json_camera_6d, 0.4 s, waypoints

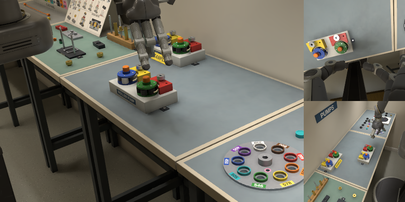R -18 -134 1213, 10 89 44, 27 40 -88, 44, tips 0 -35 158, 30 124 157, 0 33 160, -30 124 157. Base. Camera 602, -10 -89 -44
{"arm": {"position": [-0.018, -0.134, 1.213], "rotation": [0.958, -0.202, 0.202, 0.269, 0.399, -0.876], "gripper": 0.044, "thumb": [0.000, -0.035, 0.158], "index": [0.030, 0.124, 0.157], "middle": [0.000, 0.033, 0.160], "ring": [-0.030, 0.124, 0.157]}, "base": [0.000, 0.000, 0.000]}

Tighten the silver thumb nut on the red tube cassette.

{"done": true}
